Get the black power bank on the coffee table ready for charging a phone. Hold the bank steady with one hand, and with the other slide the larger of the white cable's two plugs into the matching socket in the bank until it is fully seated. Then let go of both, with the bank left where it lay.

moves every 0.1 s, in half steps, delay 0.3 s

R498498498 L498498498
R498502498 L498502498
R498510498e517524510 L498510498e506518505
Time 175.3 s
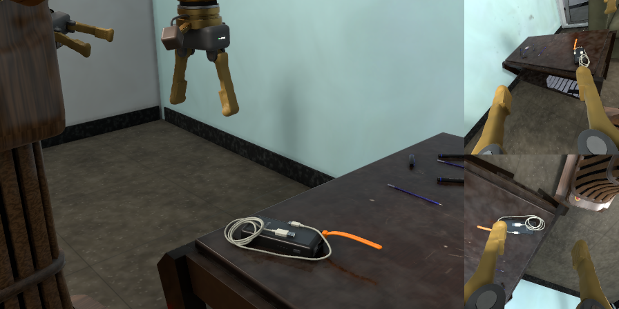C521 R483557444499600500423499563100e468429423 L424542528593532483478512403100e366450544

R498522498e517536510 L498522498e506530505
R498534496e515548507 L498534496e504544502
R498546496e517558510 L498546496e506554505
R498556496e521568518 L498556496e507566507
R498562498e522570520 L498562498e509570509
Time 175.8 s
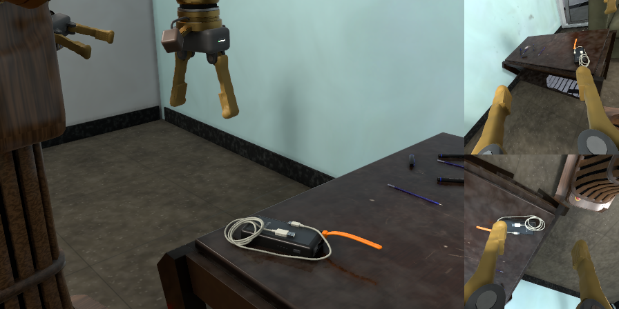C521 R483558444499600500423500564100e468430424 L424544528593532482478512403100e366451544

R500562498e520572520 L498560498e509570509
R498558498e519568514 L498556498e505566506
R498554498e517566510 L498554498e506564505
R498550498e514564505 L498550498e504560502
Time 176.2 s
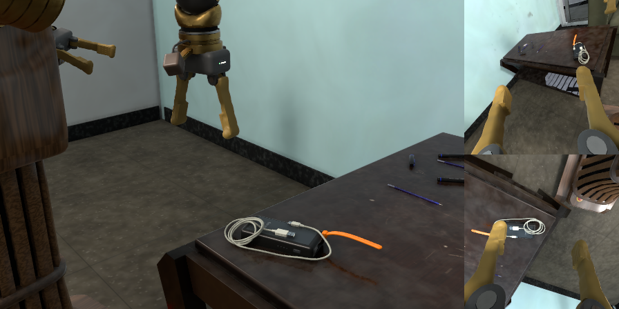C521 R483567444499600500423499564100e469439425 L424553528593532482478512403100e367460545

R498550498e514564505 L498552498e504560502
R500552498e515566507 L498552498e504562502
R500552496e516564505 L498552498e504560502
R500552496e515566507 L498552498e506562503
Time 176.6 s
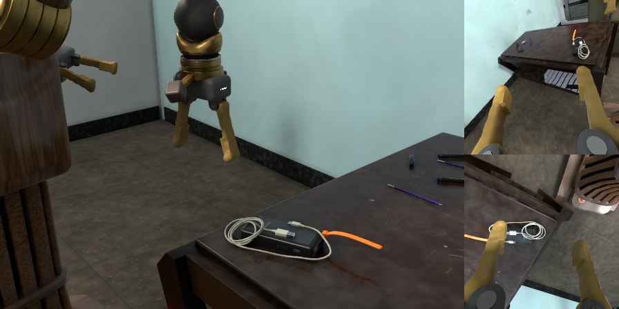C521 R483577444499600500423500564100e469448426 L424563528593532482478512403100e367470545

R498550496e514564505 L498550498e504558502
R498550498e513564507 L498550498e504560502
R498552498e513564507 L498552498e504560502
R498554498e515566509 L498554498e506564505
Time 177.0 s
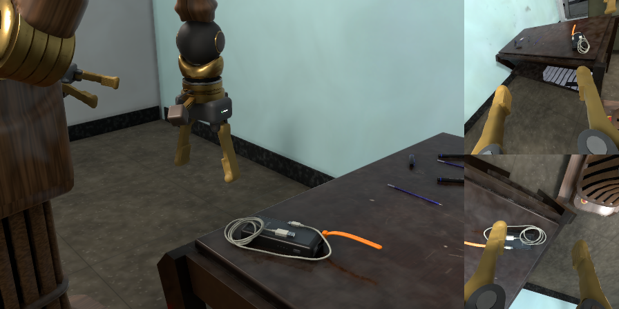C521 R483586444499600500423499563100e469457425 L424572528593532482478512403100e367479545

R498554498e515566509 L498554498e506562505
R498552498e515564509 L498552498e506562505
R498550498e515562507 L498550496e504560502
R500550498e513562507 L498550496e504558502
